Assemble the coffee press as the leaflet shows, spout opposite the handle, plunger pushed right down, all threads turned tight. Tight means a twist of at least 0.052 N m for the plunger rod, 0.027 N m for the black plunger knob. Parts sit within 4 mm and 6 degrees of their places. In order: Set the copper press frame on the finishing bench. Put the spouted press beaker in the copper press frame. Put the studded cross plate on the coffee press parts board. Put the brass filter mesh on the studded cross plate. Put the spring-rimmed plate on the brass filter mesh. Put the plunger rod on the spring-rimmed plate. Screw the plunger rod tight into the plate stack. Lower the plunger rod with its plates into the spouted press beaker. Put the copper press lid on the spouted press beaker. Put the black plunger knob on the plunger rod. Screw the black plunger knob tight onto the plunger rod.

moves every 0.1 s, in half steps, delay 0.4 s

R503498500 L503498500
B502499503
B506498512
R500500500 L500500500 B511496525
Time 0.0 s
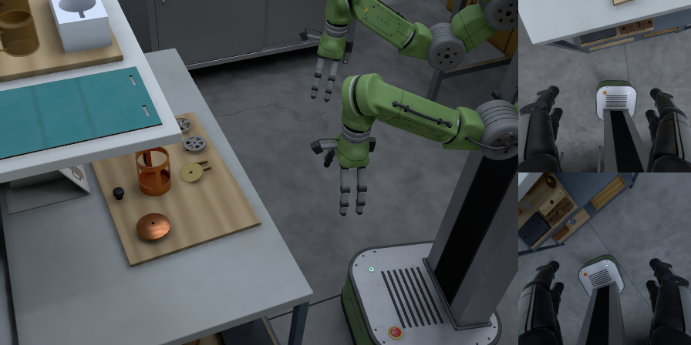C544 R550728585493600495521506598126t518426647i518574647m482574647r482426647e625697584 L553728485498600501484498599126t518574647i518426647m482426647r482574647e628686487

B516495538
B522493549
B526492558
B530491565
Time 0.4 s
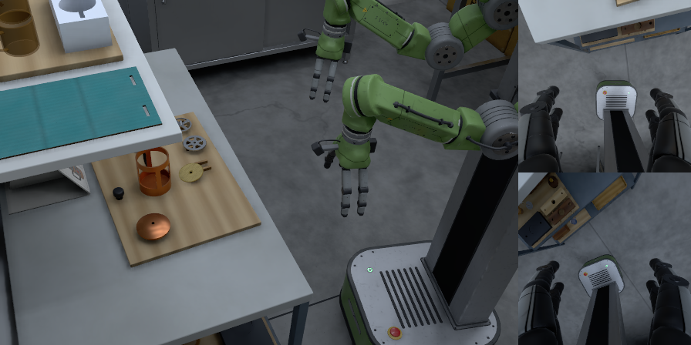C544 R547728582493600495518506598126t518426647i518574647m482574647r482426647e621697584 L553728482498600501481498598126t518574647i518426647m482426647r482574647e628686486

B533490571
B534490576
B535490578
B535490577
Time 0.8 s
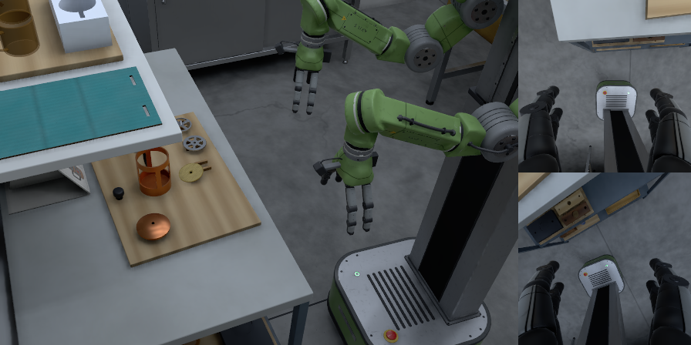C544 R527728562494600494498506600126t518426647i518574647m482574647r482426647e602697579 L552728465498600501462498593126t518574647i518426647m482426647r482574647e626686484

B534490574
B531491570
B528492563
B525493555
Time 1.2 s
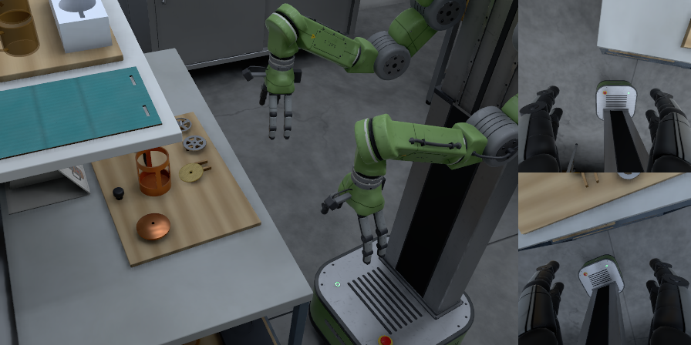C544 R511729537496600493478506597126t518426647i518574647m482574647r482426647e579697567 L556728447498600501444498583126t518574647i518426647m482426647r482574647e623686480

B520493545
B515495534
B509497521
B504499509
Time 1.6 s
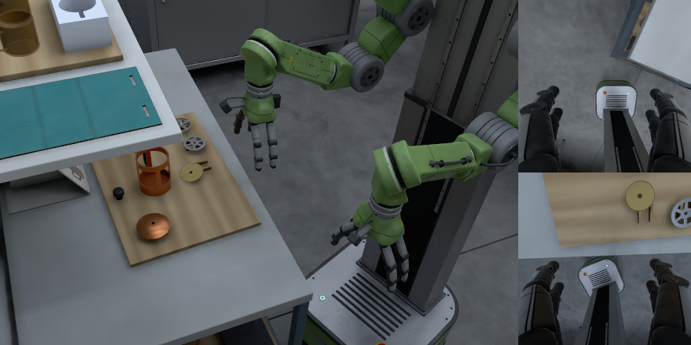C544 R501729510497600493460506592126t518426647i518574647m482574647r482426647e563697553 L562728431498600500429498571126t518574647i518426647m482426647r482574647e623686476

hold
hold
hold
hold
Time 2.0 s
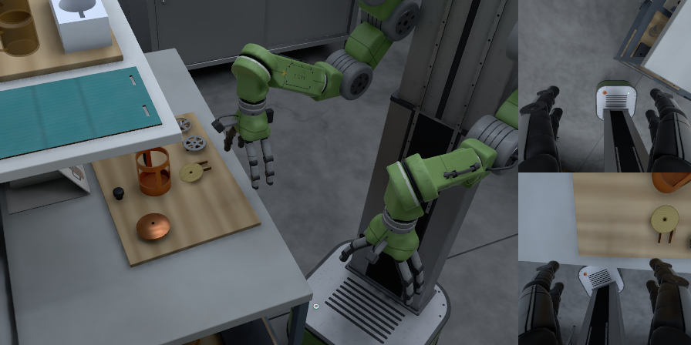C544 R499729500498600492454506588126t518426647i518574647m482574647r482426647e557697548 L566729425498600500425498566126t518574647i518426647m482426647r482574647e623686475

hold
R482500483t500505500i500495500m500495500r500505500
R465498467t500511500i500489500m500489500r500511500e463492471
R447498450t500511500i500489500m500489500r500511500
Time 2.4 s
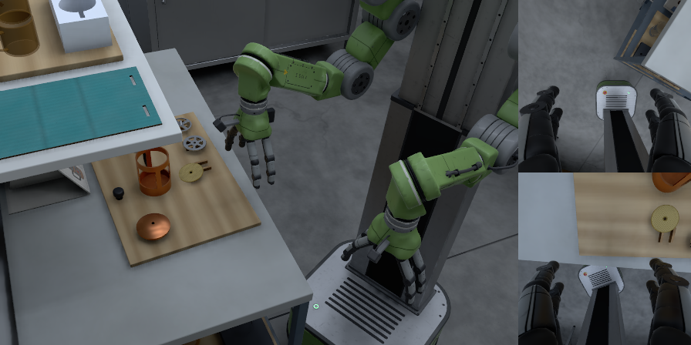C544 R499728501498600492454506589126t518426647i518574647m482574647r482426647e557697548 L566728425498600500425498566126t518574647i518426647m482426647r482574647e623686475

R433498441t500509499i500490499m500490499r500510499
R422498444500508503500t500499501i500496501m500496501r500504501
R421496455500518503500t500509502i500482502m500482502r500518502
R432494483501526504500t500499500i500499500m500499500r500501500
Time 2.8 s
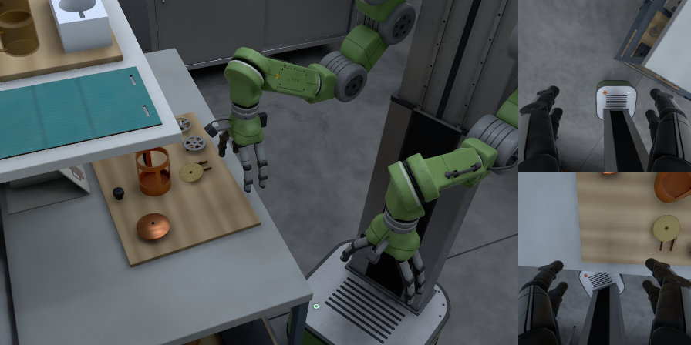C544 R492729494498600493454506588111t518436647i518563647m482563647r482437647e550696542 L566728425498600500425498566126t518574647i518426647m482426647r482574647e623686475

R451492512499532506500t500501499
R462492526500536507500t500502499i500497499m500497499r500503499
R465492529502538506500t500502499i500503499m500503499r500497499
R465494529502536506500
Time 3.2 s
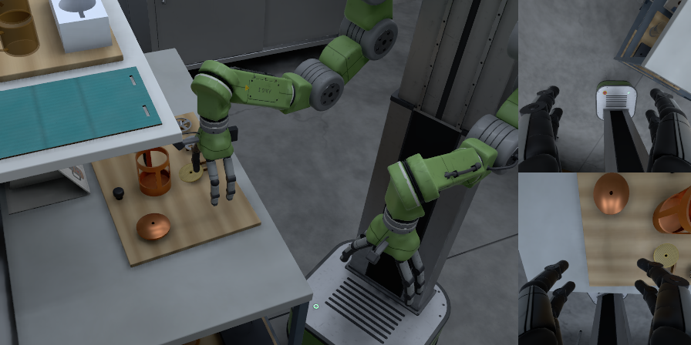C544 R476728485497600494464504593092t518443648i518551648m482551648r482449648e536694531 L566729425498600500425498566126t518574647i518426647m482426647r482574647e623686475

R463496528501536504500
R463496528502536503500t500499500
R463494528504536505500
R466494528504534505500
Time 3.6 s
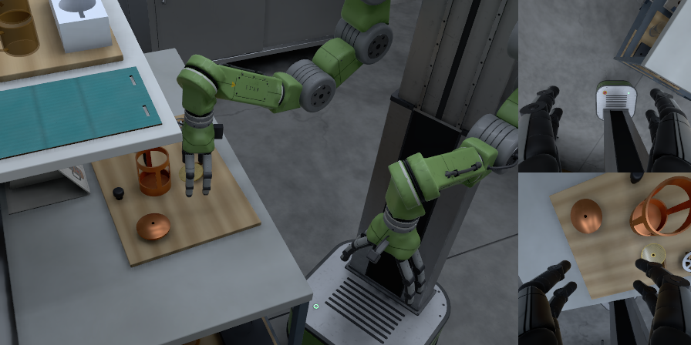C544 R468727491492600497490502599096t518443647i518556647m482556647r482444647e532695531 L566728425498600500425498566126t518574647i518426647m482426647r482574647e623686475

R465494529504534505500
R465494529501536504500
R463494528501536504500
R465494527504536505500
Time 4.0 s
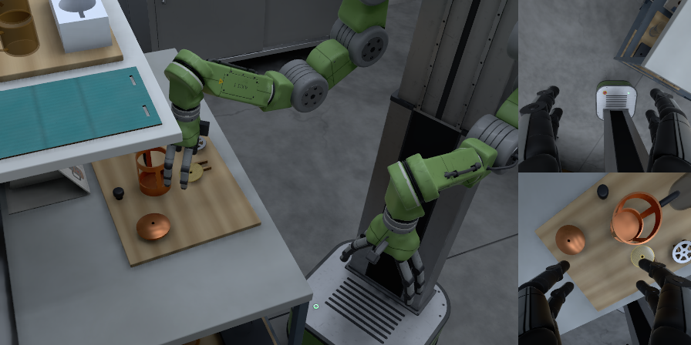C544 R458727497489599502520500598099t518442647i518557647m482557647r482443647e528694531 L566728425498600500425498566126t518574647i518426647m482426647r482574647e623686475

R465494527504536505500
R467494525504534505500
R471494525502530503500
R477494520501522504500
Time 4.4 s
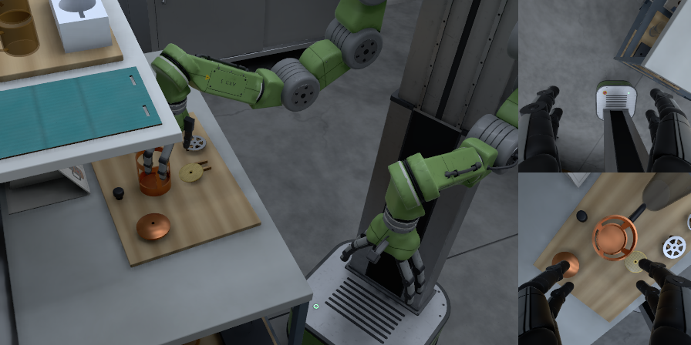C544 R451726502488599506542500591099t518442647i518557647m482557647r482443647e523693530 L566728425498600500425498566126t518574647i518426647m482426647r482574647e623686475

R485496514501516504500
R495498506501508502500
hold
hold
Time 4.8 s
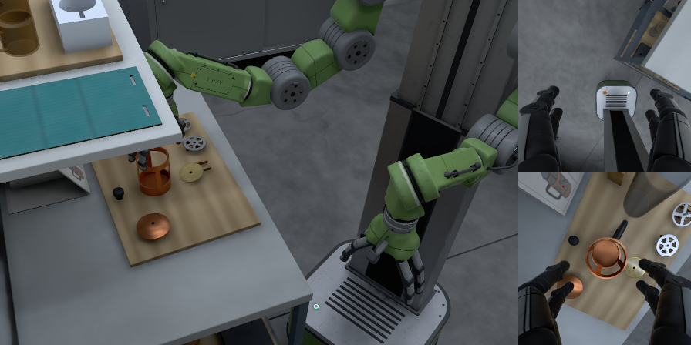C544 R444725507487599510561500579099t518442647i518557647m482557647r482443647e518692530 L566728425498600500425498566126t518574647i518426647m482426647r482574647e623686475

hold
hold
R504496502
hold
R504496502
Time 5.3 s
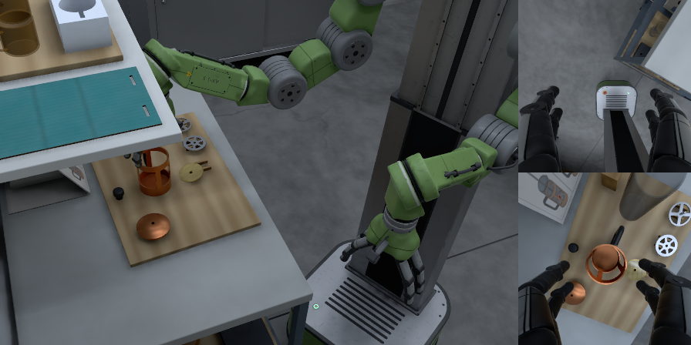C544 R443725508487598511564500577099t518442647i518557647m482557647r482443647e517692530 L566728425498600500425498566126t518574647i518426647m482426647r482574647e623686475

hold
hold
hold
R501516504t500503500i500499500m500499500r500501500
R499534508498502501500t500508501i500490501m500490501r500510501
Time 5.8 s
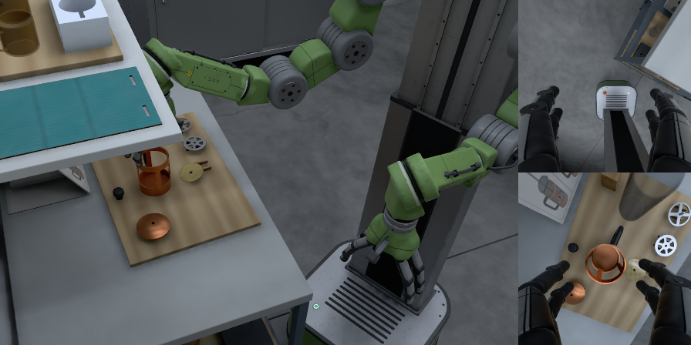C544 R443725508487598511564500577099t518442647i518557647m482557647r482443647e517692530 L566728425498600500425498566126t518574647i518426647m482426647r482574647e623686475

R499542508t500503500i500498500m500498500r500502500
R498540507t500504500i500494500m500494500r500506500
R499532506t500511500i500485500m500485500r500515500
R500520503t500499500i500499500m500499500r500501500
R501508502i500506500m500506500r500494500
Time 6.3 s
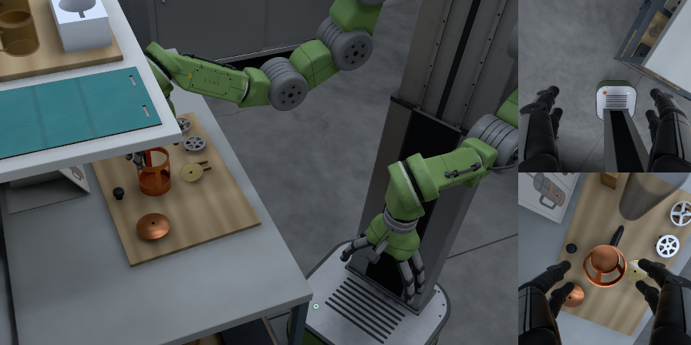C544 R443730509487598511565500576089t518447647i518553647m482553647r482447647e518695531 L566728425498600500425498566126t518574647i518426647m482426647r482574647e623686475

Ri500510499m500510499
Rr500495499
hold
Rt500506500i500497500m500497500r500501500
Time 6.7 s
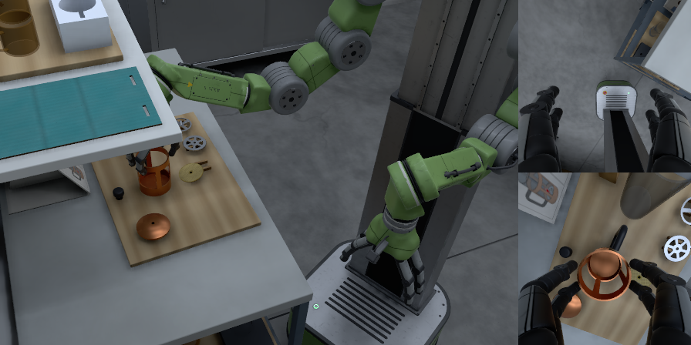C544 R442736510487599511565500576080t518450647i518546647m482546647r482453647e519697532 L566728425498600500425498566126t518574647i518426647m482426647r482574647e623686475

Rt500512500i500491500m500491500r500508500
Rt500512500i500488500m500488500r500512500
Ri500488500m500488500r500512500
Rt500492499i500494500m500494500r500506500
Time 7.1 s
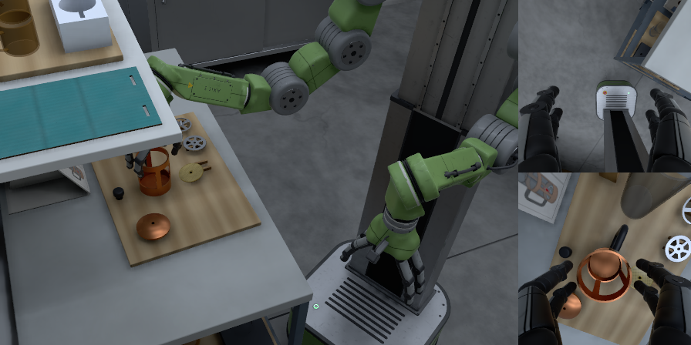C544 R442736510487598511565500576091t518447647i518554646m482554646r482447647e519697532 L566728425498600500425498566126t518574647i518426647m482426647r482574647e623686475

Rt500498500i500492500m500492500r500507500
Rt500510499i500479497m500479497r500520497
Rt500523497i500467492m500467492r500533492
Rr500534492
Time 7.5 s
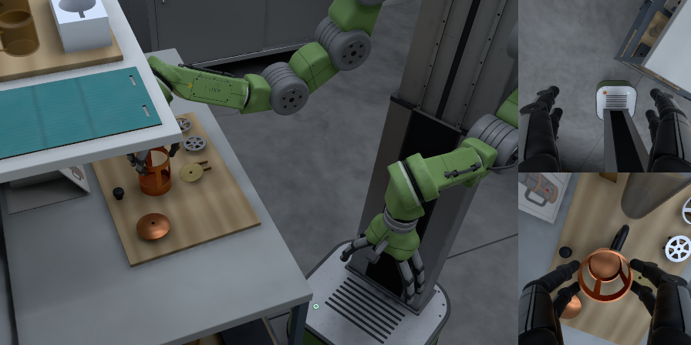C544 R442736510487598511565500576069t518457647i518543647m482543647r482458647e519697532 L566728425498600500425498566126t518574647i518426647m482426647r482574647e623686475

hold
R503494500
R503474500
R507454492500502500500
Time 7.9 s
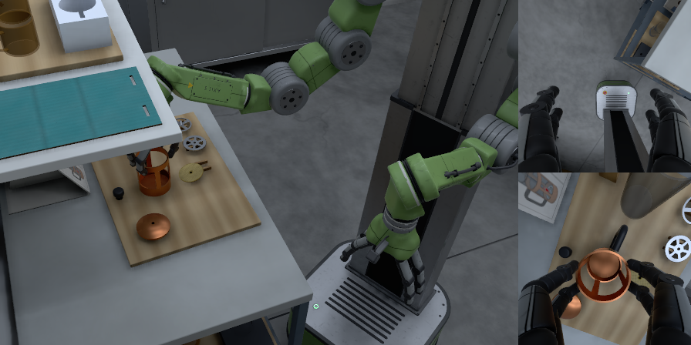C544 R442736510487598511565500576065t519457647i518539646m482539646r482458646e519697532 L566728425498600500425498566126t518574647i518426647m482426647r482574647e623686475

R523454465500514500500
R545466436500526500500
R554476419500532500500
R556482412500534500500
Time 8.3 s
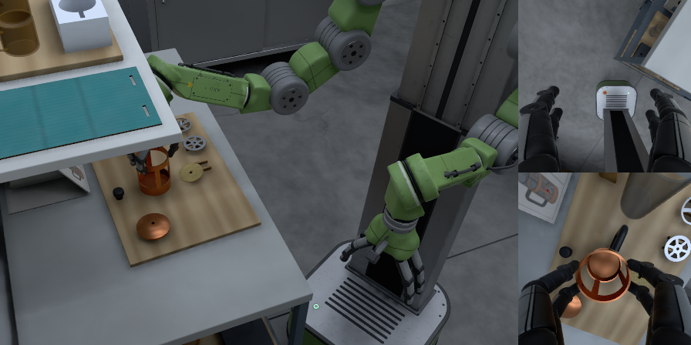C544 R442733510486598511565500576065t519457646i518539646m482538646r482459646e518695531 L566728425498600500425499566126t518574647i518426647m482426647r482574647e623686475

R555486411500534500500
R555490413499534498500
R556494415499534498500
R558496414499534498500
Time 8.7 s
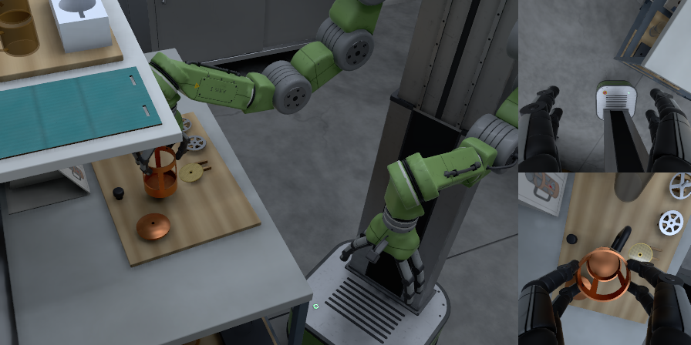C544 R451726496488598513578501562065t519457646i518539646m482538646r482458646e520692524 L566728425498600500425499566126t518574647i518426647m482426647r482574647e623686475

R558502414500534500500
R555506413500534500500
R556512415499534498500
R556516415497532500500
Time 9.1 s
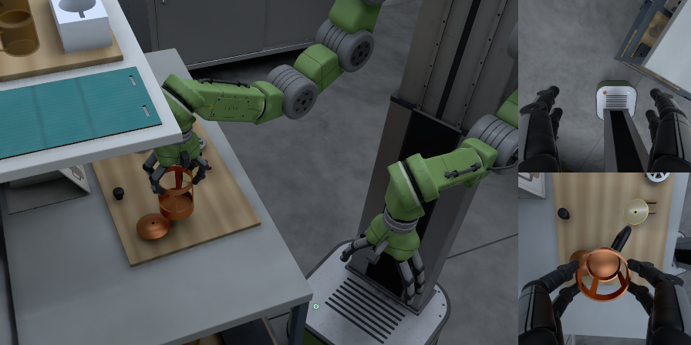C544 R462725477492598516591500540065t519457646i518539646m482538646r482459646e522688515 L566728425498600500425499566126t518574647i518426647m482426647r482574647e623686475

R554518416498532501500
R553520417498534501500
R551520421497532500500
R547518429497528500500
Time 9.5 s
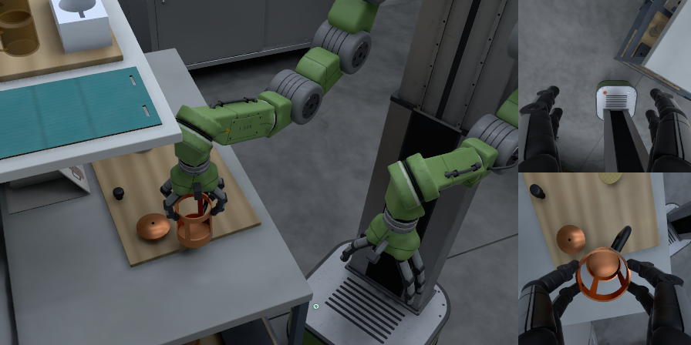C544 R476728456498598518599500513065t519457646i518539646m482538646r482459646e524686504 L566728425498600500425499566126t518574647i518426647m482426647r482574647e623686475

R537512447497522500500
R526508465497516500500
R512502483
hold
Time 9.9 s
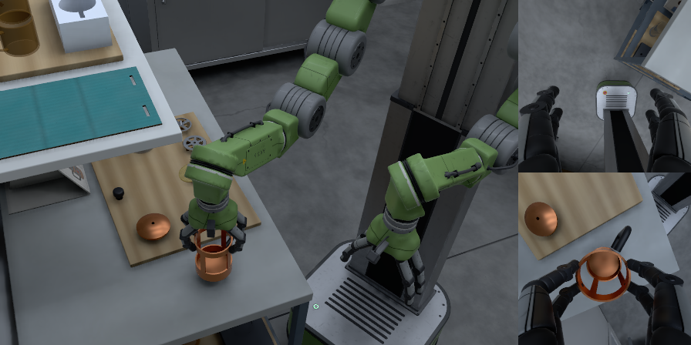C544 R485733441501598518600500492065t519457646i518539646m482538646r482459646e525685493 L566728425498600500425499566126t518574647i518426647m482426647r482574647e623686475

R501498504
hold
R500500503
R500510503498500501500
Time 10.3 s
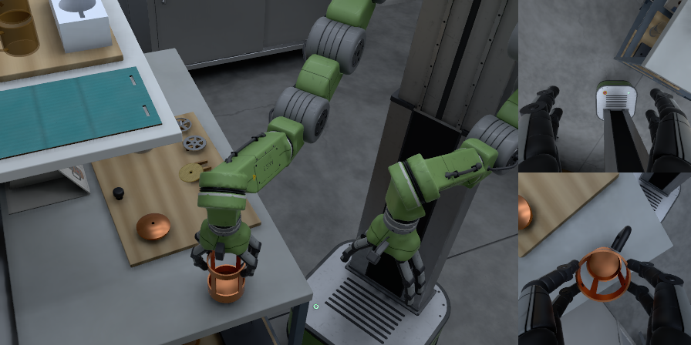C544 R490734433503598518598500482065t519457646i518539646m482538646r482459646e526683489 L566728425498600500425498566126t518574647i518426647m482426647r482574647e623686475

R502520503
R502520503
R502512503
R501506504
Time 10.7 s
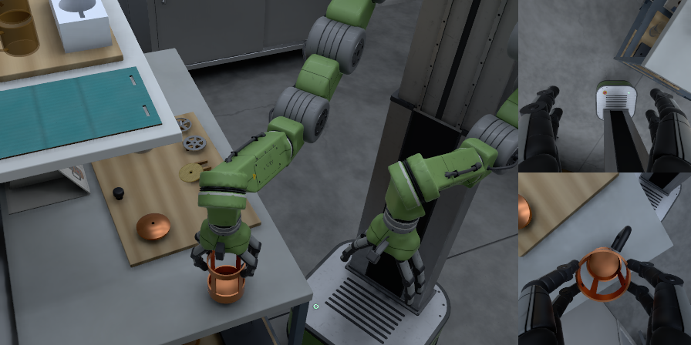C544 R490735433503598517598500483065t519457646i518539646m482538646r482459646e526683490 L566728425498600500425498566126t518574647i518426647m482426647r482574647e623686475

hold
R502500503
Ri501470493m501471494r501533493
Rt499514499i501477496m501478496r501525496
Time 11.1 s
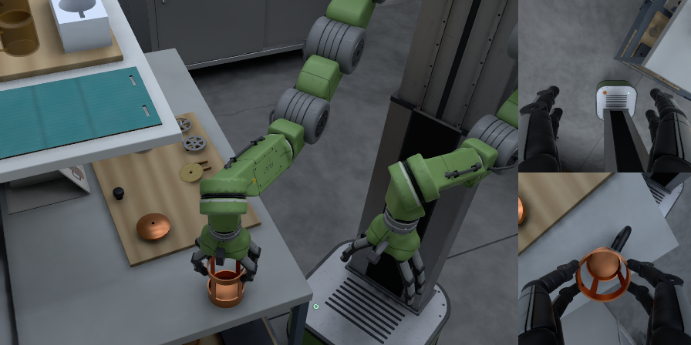C544 R490739433502599517598501483065t519457646i518539646m482538646r482458646e526684490 L566728425498600500425498566126t518574647i518426647m482426647r482574647e623686475

Rt500505499i500492499m500492499r500509499
Rt500499500i500501500m500501500r500499500
Rt500499500i500501500m500501500r500499500
Rt500499500i500501500m500502500r500499500
Rt500498500i500502500m500502500r500499500
Rt500495500i500507500m500507500r500495500
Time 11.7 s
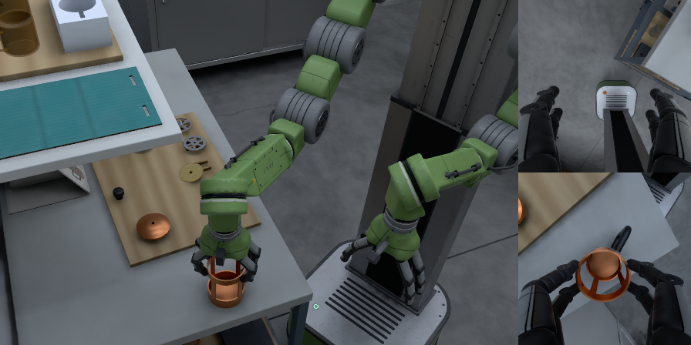C544 R490739434502599517598501483069t519455646i518540646m482540646r482456646e526684490 L566728425498600500425498566126t518574647i518426647m482426647r482574647e623686475

Rt499490500i500513500m500512500r500489500
Rt499494500i500510500r500492500
R500498503r500496500
hold
hold
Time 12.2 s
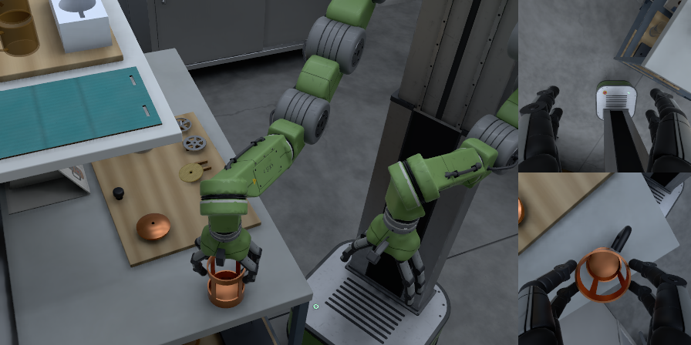C544 R490739434502599517598500483082t519449647i518547646m482547646r482451647e526685490 L566728425498600500425498566126t518574647i518426647m482426647r482574647e623686475

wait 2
R502494503
R500474507498498501500
R495454514497494502500
R485456534492486509500
R477472555488476514500
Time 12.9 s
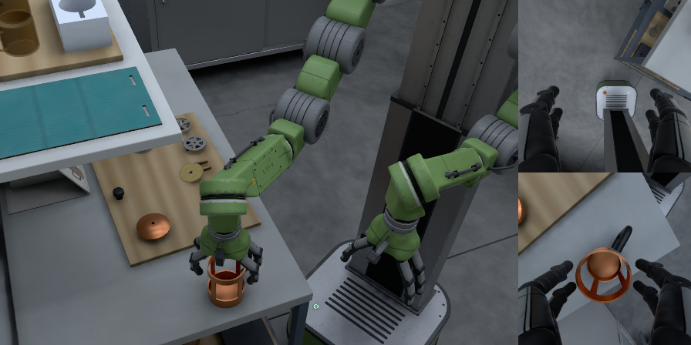C544 R490739434502599517598500483089t518447646i518553646m482552646r482447646e526684490 L566728425498600500425498566126t518574647i518426647m482426647r482574647e623686475

R472480569486470515500
R470482570485470516500
R470482570486470518500
R469482569488470517500
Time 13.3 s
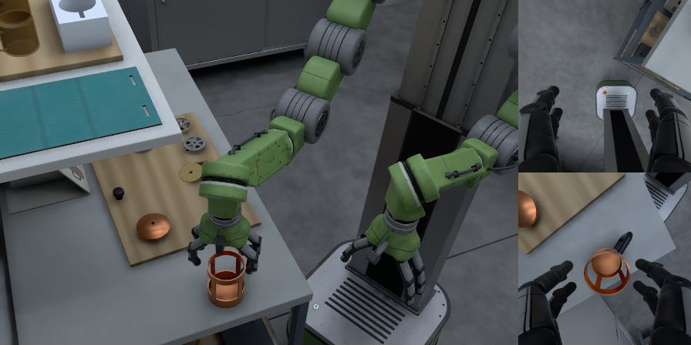C544 R487731440495599510600506493090t518447646i518553646m482552646r482447646e528690497 L566729425498600500425498566126t518574647i518426647m482426647r482574647e623686475

R469482569488470517500
R467484570488468517500
R465486574490468517500
R464484578495468516500
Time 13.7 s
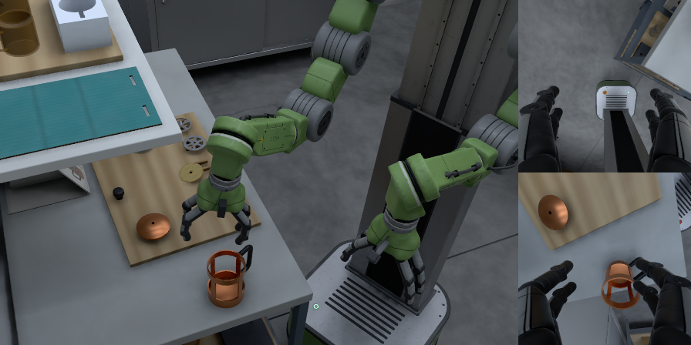C544 R481728452483599498598517511090t518447646i518553646m482552646r482447646e532700512 L566728425498600500425498566126t518574647i518426647m482426647r482574647e623686475

R462484582499466516500
R460486583504466515500
R458488584511466514500
R458488584515468514500
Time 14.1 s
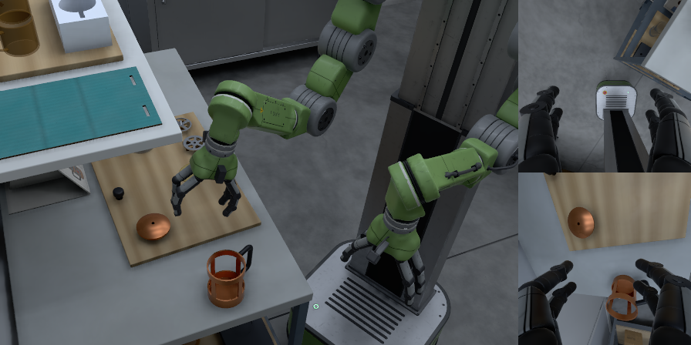C544 R472724469472595483588532534090t518447646i518553646m482552646r482447646e535706526 L566728425498600500425498566126t518574647i518426647m482426647r482574647e623686475

R460488583517468512500
R460490583518470511500
R458492584520470510500
R458494584520470510500
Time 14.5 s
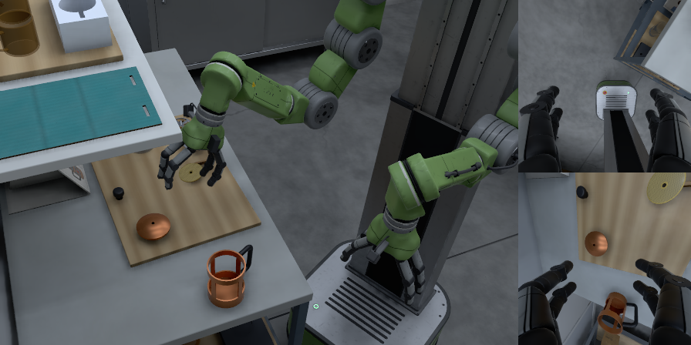C544 R464722485468593480575537555090t518447646i518553646m482552646r482447646e536707534 L566728425498600500425498566126t518574647i518426647m482426647r482574647e623686475

R460494586522470509500
R458496587523468508500
R457498585524468505500
R457500585522470503500
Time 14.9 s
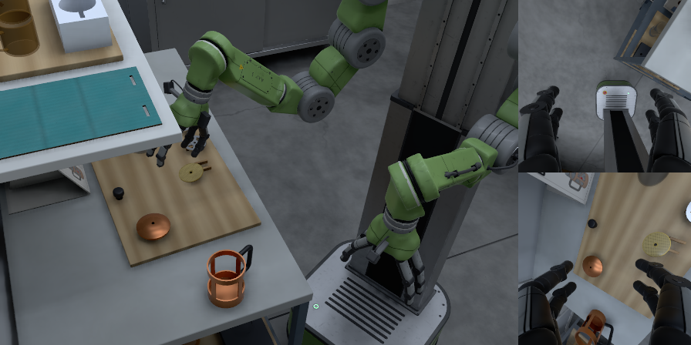C544 R454720503465593484557534575090t518447646i518553646m482552646r482447646e534706538 L566728425498600500425498566126t518574647i518426647m482426647r482574647e623686475

R458500587523470500500
R458502587523470500500
R458502584523472500500
R462502576521474502500
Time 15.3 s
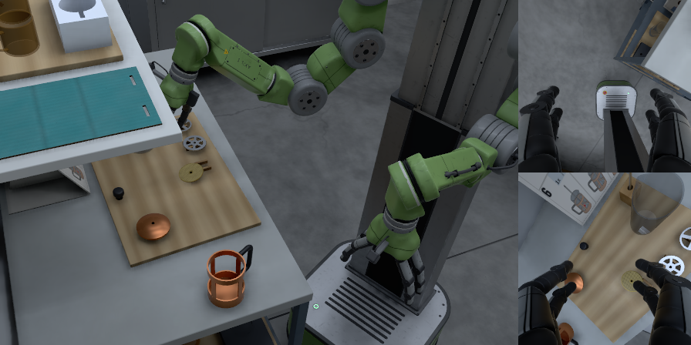C544 R444720524465593492533521592090t518447646i518553646m482552646r482447646e529703542 L566728425498600500425498566126t518574647i518426647m482426647r482574647e623686475

R472500559517478502500
R483500540511486502500
R493498520506494501500
R500498507503498500500
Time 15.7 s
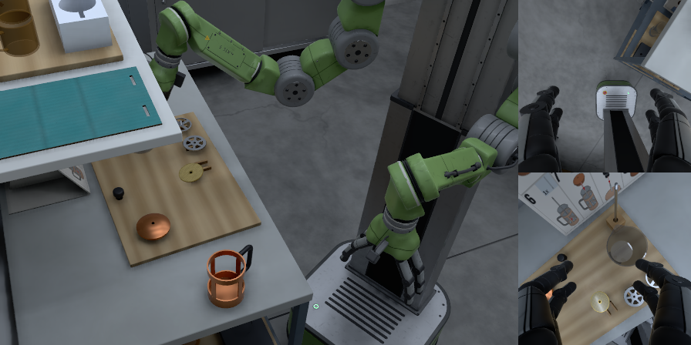C544 R435721540466594498515507599090t518447646i518553646m482552646r482447646e522700546 L566728425498600500425498566126t518574647i518426647m482426647r482574647e623686475

R503498500
hold
hold
hold
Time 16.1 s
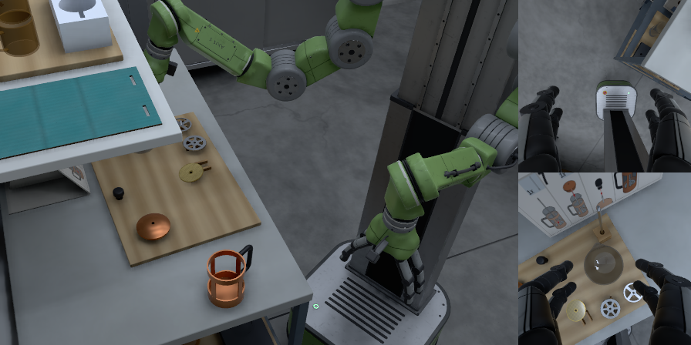C544 R432721547466594501506501600090t518447646i518553646m482552646r482447646e520699547 L566728425498600500425499566126t518574647i518426647m482426647r482574647e623686475

R489508498t500502500i500498500m500499500r500502500
R476520498501500502500
R483534498
R496542498
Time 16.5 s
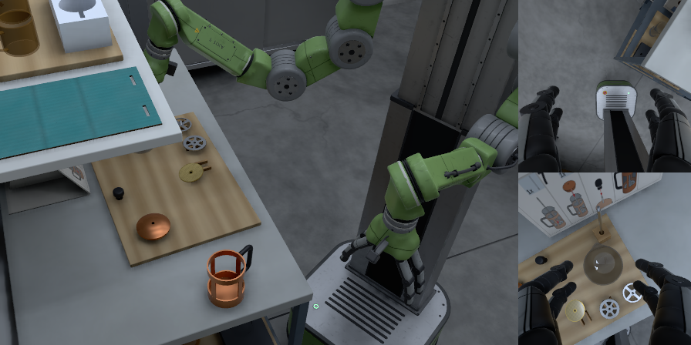C544 R432721547466594502506500600090t518447646i518553646m482552646r482447646e520699547 L566728425498600500425499566126t518574647i518426647m482426647r482574647e623686475

R503534500
R503520500
R503508500
R503502500
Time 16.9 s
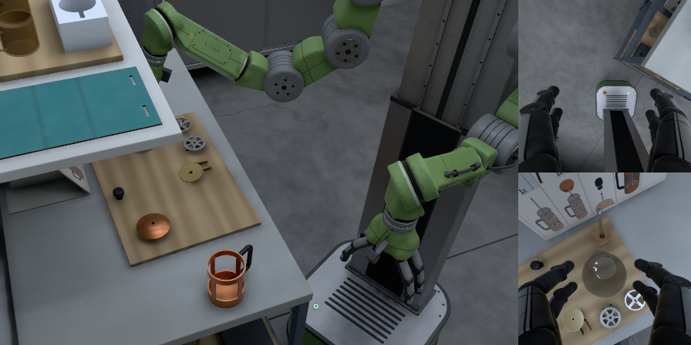C544 R428728547466594502506499600086t518449646i518551646m482552646r482448646e520700547 L565728425498600500425499566126t518574647i518426647m482426647r482574647e623686475

hold
hold
Rt500502500i500496500m500496500r500503500
Rt500507500i500491500m500490500r500509500
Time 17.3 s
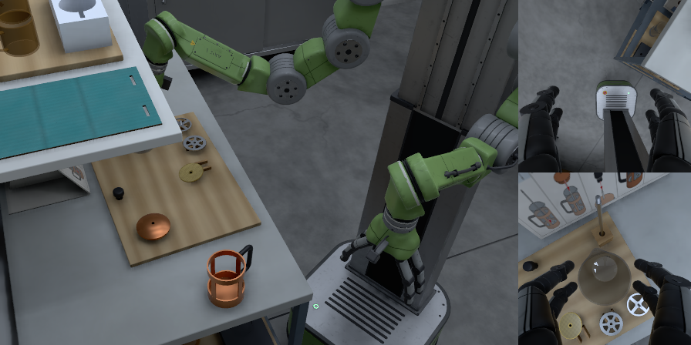C544 R428731547466594502505500600086t518449646i518551646m482552646r482448646e521701547 L566728425498600500425498566126t518574647i518426647m482426647r482574647e623686475

Rt500511500i500487500m500487500r500512500
Rt500509500i500487500m500487500r500512500
Rt500506500i500488500m500488500r500512500
Rt500505500i500495500m500500501r500506500
Rt500501500i500499500m500499500r500502500
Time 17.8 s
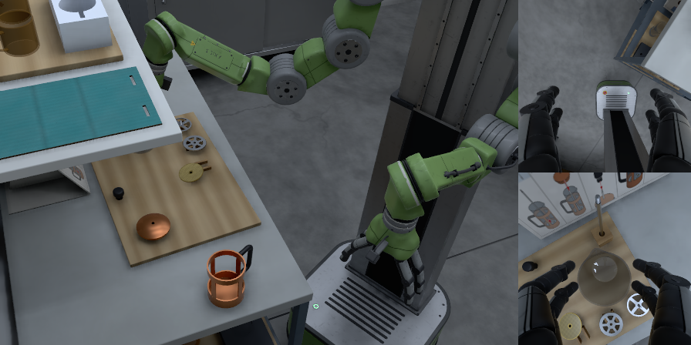C544 R428731547466594502506500600075t518454646i518545646m482545646r482454646e521701547 L566728425498600500425499566126t518574647i518426647m482426647r482574647e623686475

Rt500511499i500483497m500482497r500518497
Rt500522495i500466490m500465490r500533491
Rt500529492i500457484m500457484r500543485
R503494500r500543485
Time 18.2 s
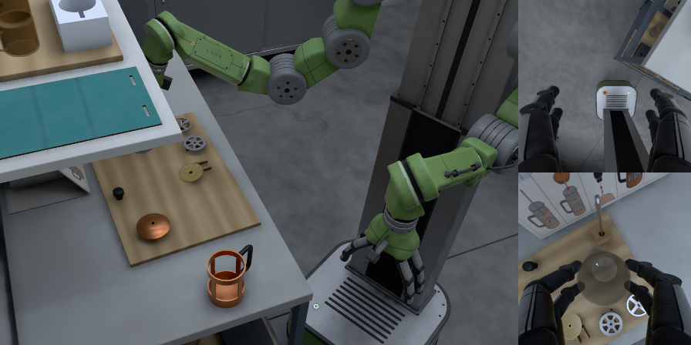C544 R428731547466594502506500600058t518462647i518536647m482537646r482462647e521701547 L566728425498600500425499566126t518574647i518426647m482426647r482574647e623686475

R503482500m500459485
R503470500
R503468500
R503472500
R503482500
hold
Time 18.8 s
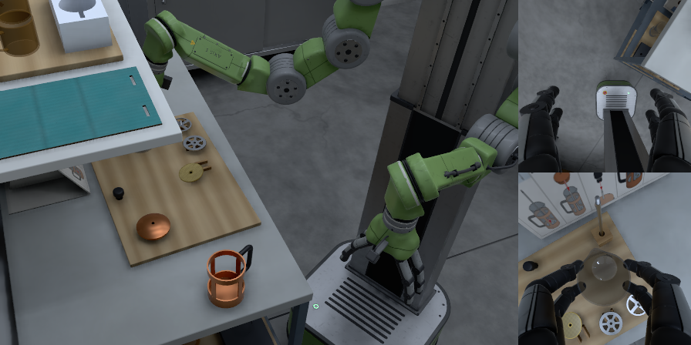C544 R428729547466594502506500600055t519463646i518535646m482536646r482462646e520701547 L566728425498600500425499566126t518574647i518426647m482426647r482574647e623686475

hold
R516488478500496500500
R529480453500492500500
R541472429500488500500e518504477
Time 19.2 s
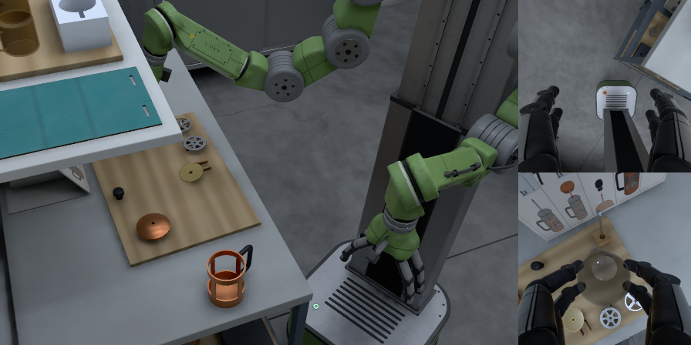C544 R428725547466594502505500600055t519463646i518535646m482536646r482462646e519699547 L566728425498600500425499566126t518574647i518426647m482426647r482574647e623686475

R549468415500486500500e516504475
R553464407499486498500
R554464406499484498500
R554464406499484498500
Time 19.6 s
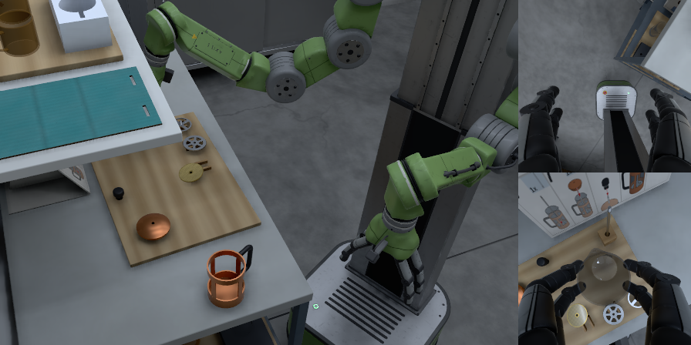C544 R431723540465594501502499600055t519463646i518535646m482536646r482462646e522700544 L565728425498600500425499566126t518574647i518426647m482426647r482574647e623686475

R553466407500484497500
R554468406500484497500
R555470403499484498500
R555474403499484498500
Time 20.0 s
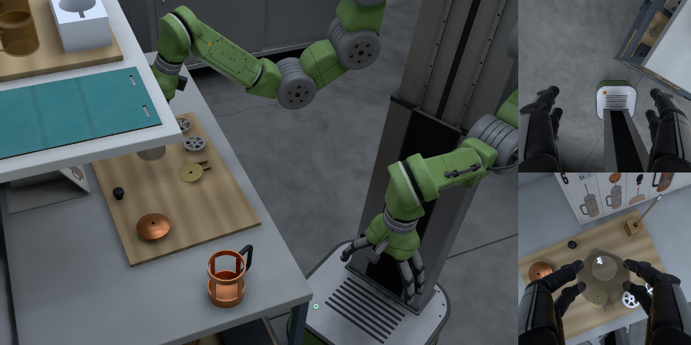C544 R443715518466594497489499599055t519463646i518535646m482536646r482462646e526699538 L566728425498600500425499566126t518574647i518426647m482426647r482574647e623686475

R556478405499482498500
R556482405499482498500
R556486405499484498500
R556490405499484498500
